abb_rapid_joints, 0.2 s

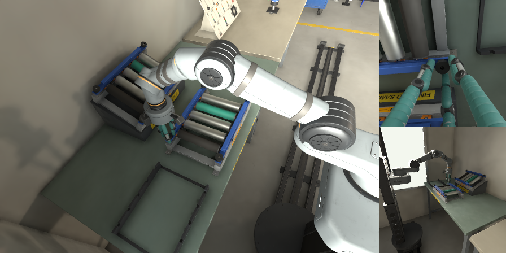R joints 5 -9 61 64 -18 65 -50, 694 21 95, 0 -1 -100, -60 80 0, 34. Torso joints 866. Base. Camera 331 377 799, 34 -49 -80, -88 -46 -10
MoveAbsJ [4.8,-9.0,60.6,63.9,-18.2,65.1,-50.2], vmax, fine, tool0;
g_MoveTo 34.4;
Set_torso [866.1];
Set_base [0.0,0.0,0.0];

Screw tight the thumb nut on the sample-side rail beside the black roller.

MoveAbsJ [7.2,-12.3,60.7,63.7,-18.2,65.1,-75.9], vmax, fine, tool0;
Set_base [0.0,-0.2,0.0];
